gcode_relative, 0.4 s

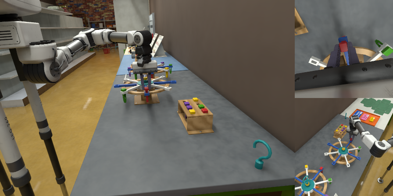R 655 41 131, 1 1 -100, -99 15 -1, 19. Base. Camera 497 -791 402, 18 92 -36, 98 -21 -6

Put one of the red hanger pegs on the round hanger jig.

G91 G1 X1.0 Y0.1 Z-9.8 A0.0 B0.0 C0.0 S0.0
